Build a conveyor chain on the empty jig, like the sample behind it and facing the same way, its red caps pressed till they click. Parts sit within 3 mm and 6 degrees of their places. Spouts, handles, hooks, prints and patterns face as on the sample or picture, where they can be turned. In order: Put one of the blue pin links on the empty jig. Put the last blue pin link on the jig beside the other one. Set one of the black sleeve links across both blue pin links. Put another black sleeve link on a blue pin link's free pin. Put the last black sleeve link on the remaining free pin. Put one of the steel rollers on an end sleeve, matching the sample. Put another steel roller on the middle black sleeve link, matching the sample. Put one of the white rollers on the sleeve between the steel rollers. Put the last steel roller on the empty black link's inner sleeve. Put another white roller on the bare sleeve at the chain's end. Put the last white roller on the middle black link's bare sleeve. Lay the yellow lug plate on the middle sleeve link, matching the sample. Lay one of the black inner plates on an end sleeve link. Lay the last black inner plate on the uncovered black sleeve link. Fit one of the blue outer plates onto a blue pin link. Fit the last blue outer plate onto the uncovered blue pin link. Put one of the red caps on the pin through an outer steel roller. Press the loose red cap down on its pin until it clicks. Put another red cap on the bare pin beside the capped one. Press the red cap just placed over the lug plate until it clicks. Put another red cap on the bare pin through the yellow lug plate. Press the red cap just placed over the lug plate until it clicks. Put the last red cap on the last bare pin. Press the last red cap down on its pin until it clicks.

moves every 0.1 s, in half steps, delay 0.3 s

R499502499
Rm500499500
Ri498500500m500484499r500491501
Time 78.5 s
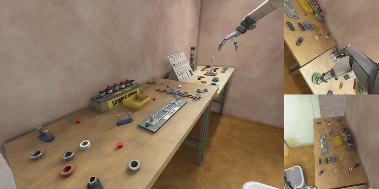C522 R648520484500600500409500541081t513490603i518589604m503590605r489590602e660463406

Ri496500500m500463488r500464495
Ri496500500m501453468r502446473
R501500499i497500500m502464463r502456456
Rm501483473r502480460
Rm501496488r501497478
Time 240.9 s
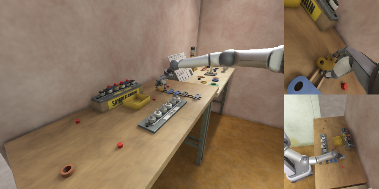C522 R530582474500600500417500556031t513509604i513569605m506536559r492534553e616527428

R500474494
R499450486m500500497r500500498
R497432468500502500500
R495422441t501520497i502481497m500501498r500501498e526470507
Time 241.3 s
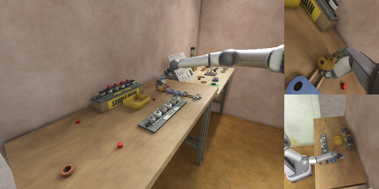C522 R530581474500600500417500556031t513509605i513569605m506536556r492534550e616527428

R492430414501504499500e529478507
R490446390t500519497i502482497m500501499r500501499e526480505
R488464377500504500500r500501499e519486504
R488484369500504500500
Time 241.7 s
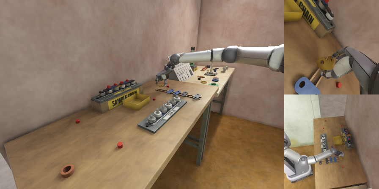C522 R530570468500600500418500557031t513509605i512569605m506537553r492534548e619523429

R488494369500504500500
R488500366500504500500
R488500366500504500500
R488500366500504500500
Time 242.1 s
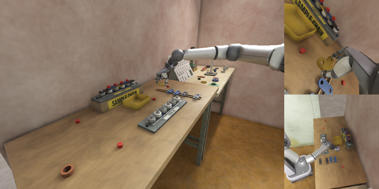C522 R528564448500600500419500559032t512509604i512569605m506538553r492536547e623520430

R489502367500504500500e460496490
R488502369e450500486
R488502372499504499500t501518498i502483498e443498482
R488500375e440498480
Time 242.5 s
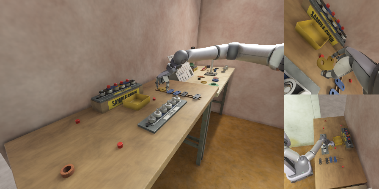C522 R526564426500600501421500561032t512509604i512569605m506538553r492536547e620518429

R490504390500504500500
R492508414
R495514444500502500500t501520497i501481497
R499520469
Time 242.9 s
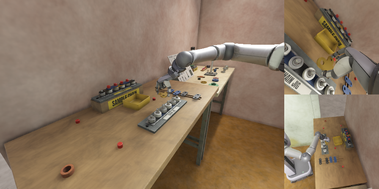C522 R524564405501600500422500563032t512509605i513569605m506538553r492536547e611518427

R499520486
hold
hold
hold
